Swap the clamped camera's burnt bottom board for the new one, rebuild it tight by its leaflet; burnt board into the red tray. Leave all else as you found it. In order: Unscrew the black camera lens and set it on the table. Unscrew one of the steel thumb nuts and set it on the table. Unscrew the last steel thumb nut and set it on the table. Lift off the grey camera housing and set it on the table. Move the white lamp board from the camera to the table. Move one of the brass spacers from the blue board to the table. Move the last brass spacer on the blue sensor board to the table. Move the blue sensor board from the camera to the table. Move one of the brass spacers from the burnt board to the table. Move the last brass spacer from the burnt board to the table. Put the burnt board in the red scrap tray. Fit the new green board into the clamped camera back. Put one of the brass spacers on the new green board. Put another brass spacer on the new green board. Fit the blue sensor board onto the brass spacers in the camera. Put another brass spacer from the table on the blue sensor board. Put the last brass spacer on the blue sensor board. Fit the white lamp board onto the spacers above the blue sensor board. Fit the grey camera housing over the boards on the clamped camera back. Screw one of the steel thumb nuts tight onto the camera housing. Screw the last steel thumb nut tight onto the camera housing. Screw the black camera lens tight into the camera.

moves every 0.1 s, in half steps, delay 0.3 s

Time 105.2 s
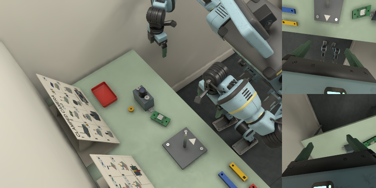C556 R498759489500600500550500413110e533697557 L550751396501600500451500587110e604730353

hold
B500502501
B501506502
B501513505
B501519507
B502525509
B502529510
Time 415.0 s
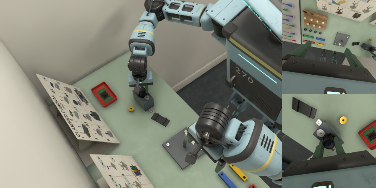C556 R477779436500600500400500492033e499710509 L531704325500600500442500581110e596682298

hold
hold
R500500500500494500500
R500500500500474500500
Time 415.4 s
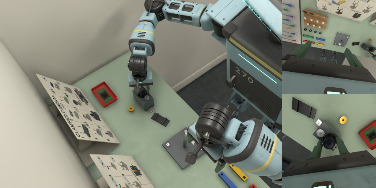C556 R477779436500600500400500492046e499710509 L531704325500600500442500581110e596682298

R500500500500450500500
R500500500500424500500e498492499
R500500500500404500500
R500498500500398500500
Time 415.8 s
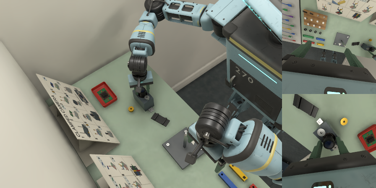C556 R477779436500600500404500472046e499710509 L531704325500600500442500581110e596682298

R500500500500398500500
R500500500500394500500
R500500500500394500500
R500500500500398500500e499492497
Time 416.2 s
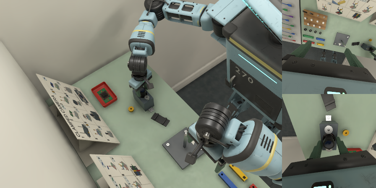C556 R477779436500600500449500414046e499709509 L531704325500600500442500581110e596682298

R500500500500396500500
R500500500500396500500
R502502501500396500500
R498500499500396500500
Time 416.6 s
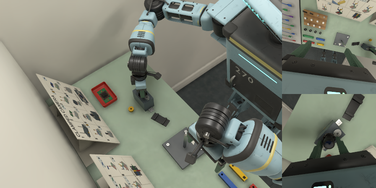C556 R477779436501600500536499407046e498708509 L531704325500600500442500581110e596681298

R500500500500400500500
R500500500499424502500e498494499
R500500500499452502500
R500500500500478500500
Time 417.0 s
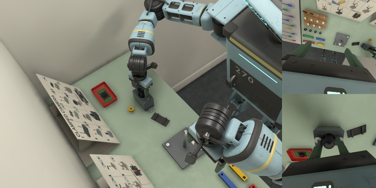C556 R477779436501600500587499450046e498708509 L531704325500600500442500581110e596682298

hold
hold
R500500500500500500475
hold
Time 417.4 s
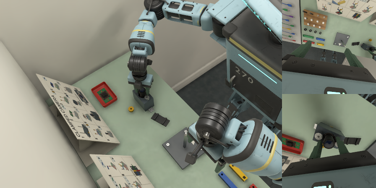C556 R477779436501600500596499471046e498708509 L531704325500600500442500581110e596682298

hold
hold
hold
hold
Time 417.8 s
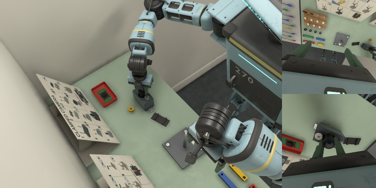C556 R477779436501600500596499471033e498708509 L531704325500600500442500581110e596682298

R500500500500524500500
R500500500500554500500
R500500500500580500500
R500500500500596500500
R500500500500604500500
R500500500501606498500e499496497
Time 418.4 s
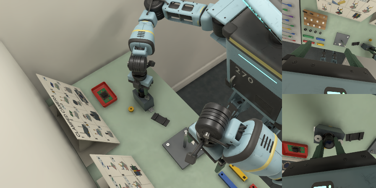C556 R477779436500600500578499438033e498708509 L531704325500600500442500581110e596682298

R500500500501608498500
R501500498500608500500
R502500501500608500500
R500500500498602499500
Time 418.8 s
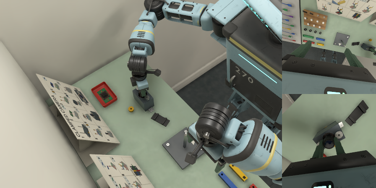C556 R477779436501600500499500400033e498708509 L531704325500600500442500581110e596682298

R500500500498578499500
R500500500500550500500
R500500500500528500500
hold
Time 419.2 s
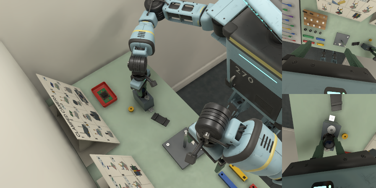C556 R477779436500600500443500418033e499709509 L531704325500600500442500581110e596682298

hold
R500500500500528500500e498494499
R500500500500550500500
R500500500500540500500
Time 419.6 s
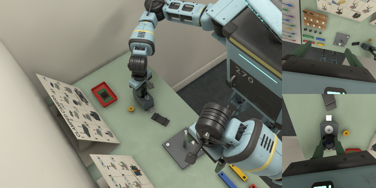C556 R477779436500600500433500426033e499710509 L531704325500600500442500581110e596682298

hold
hold
R500500500500502500513
hold
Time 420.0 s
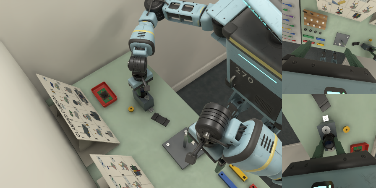C556 R477779436500600500419500442033e499709509 L531704325500600500442500581110e596682298

hold
hold
hold
hold
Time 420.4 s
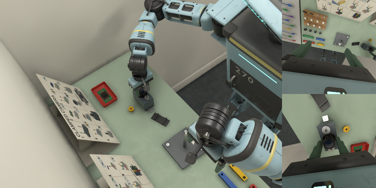C556 R477779436500600500418500442046e499709509 L531704325500600500442500581110e596682298

R500474500
R500446500500494500500
R505422504500466500500
R514412509500436500500
R521410514500424500500
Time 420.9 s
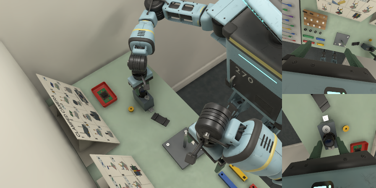C556 R477771437500600500421500438046e499707510 L531704325500600500442500581110e596682298

R524420517500428500500
R520444516500446500500
R515472512501466498500
R509490505501484498500
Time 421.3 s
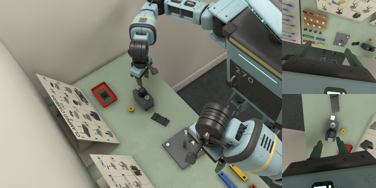C556 R481754439500600500459499409046e501702514 L531704325500600500442500581110e596682298

R502496501
hold
R500500500
hold
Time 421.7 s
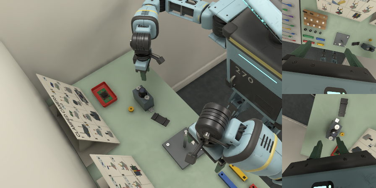C556 R483750441500600500474500403046e502701516 L531704325500600500442500581110e596682298

hold
hold
hold
hold
